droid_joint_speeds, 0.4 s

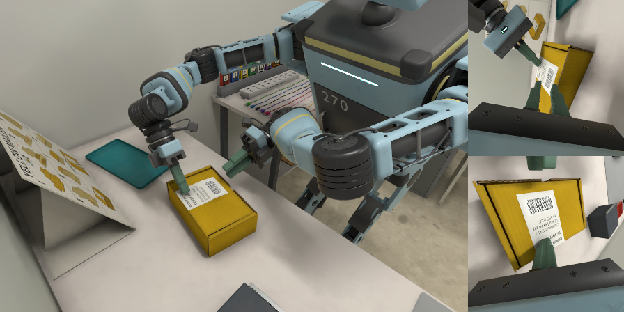R joints 101 31 -79 75 109 -71 -145, 576 -89 882, -11 59 -80, 1 81 59, 0. L joints 106 -6 -111 110 16 -112 27, 452 -73 899, 92 4 -40, -40 1 -92, 20. Torso joints 406. Base. Camera 765 407 1380, -45 -66 -60, -84 55 3

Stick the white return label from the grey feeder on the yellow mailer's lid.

[0.00, 0.00, 0.00, 0.01, 0.00, 0.00, 0.00, 1.00, 0.09, 0.56, 0.57, -0.19, 0.68, 1.09, -0.51, 1.00, -0.001, 0.000, 0.000, 0.000]
